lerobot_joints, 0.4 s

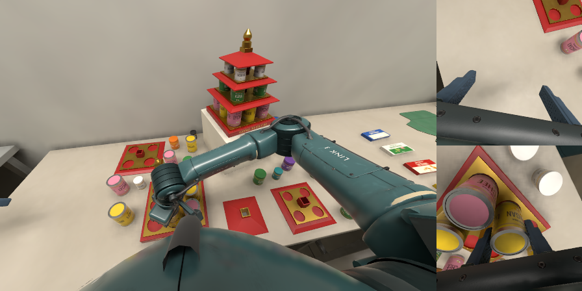R joints 77 4 -99 107 -115 75 -134, 317 100 825, 11 19 -98, -87 49 0, 52. L joints 97 93 -107 76 -63 61 -55, 420 594 903, 43 -25 -87, -50 -87 1, 110. Torso joints 364. Base. Head -10 44. Camera 110 -14 1295, 71 -12 -69, -17 -99 0
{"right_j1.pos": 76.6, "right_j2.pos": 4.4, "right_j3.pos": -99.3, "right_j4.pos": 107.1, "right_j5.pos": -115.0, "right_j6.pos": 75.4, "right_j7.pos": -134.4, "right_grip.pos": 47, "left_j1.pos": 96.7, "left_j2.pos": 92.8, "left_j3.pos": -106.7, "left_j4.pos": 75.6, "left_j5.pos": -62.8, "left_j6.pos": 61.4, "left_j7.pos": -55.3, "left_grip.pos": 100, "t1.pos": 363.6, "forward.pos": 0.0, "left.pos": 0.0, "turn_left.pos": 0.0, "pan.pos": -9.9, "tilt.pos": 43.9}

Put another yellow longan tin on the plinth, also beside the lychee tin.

{"right_j1.pos": 75.9, "right_j2.pos": 4.3, "right_j3.pos": -100.0, "right_j4.pos": 106.6, "right_j5.pos": -115.7, "right_j6.pos": 74.7, "right_j7.pos": -134.5, "right_grip.pos": 37, "left_j1.pos": 96.7, "left_j2.pos": 92.9, "left_j3.pos": -106.7, "left_j4.pos": 75.7, "left_j5.pos": -62.8, "left_j6.pos": 61.4, "left_j7.pos": -55.3, "left_grip.pos": 100, "t1.pos": 363.7, "forward.pos": -0.1, "left.pos": 0.0, "turn_left.pos": 0.0, "pan.pos": -9.9, "tilt.pos": 44.0}
